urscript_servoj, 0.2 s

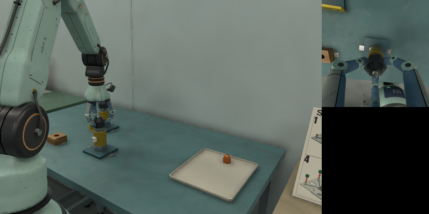R joints -20 16 114 -4 43 141, 397 150 979, 0 0 -100, -47 -88 0, 40, tips 0 -28 145, 24 14 145, -25 14 145. Torso joints 281. Base. Camera -324 -554 1349, 82 48 -30, 51 -86 1
servoj([-0.3545, 0.2774, 1.9870, -0.0644, 0.7512, 2.4546])
rq_move(183)
set_thumb([0.000, -0.028, 0.145])
set_index([0.024, 0.014, 0.145])
set_middle([-0.025, 0.014, 0.145])
set_torso([0.281])
set_base([0.000, 0.000, 0.0000])

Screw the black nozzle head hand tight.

servoj([-0.3559, 0.2765, 1.9856, -0.0666, 0.7538, 2.8890])
set_thumb([0.000, -0.030, 0.145])
set_index([0.026, 0.015, 0.145])
set_middle([-0.025, 0.015, 0.145])
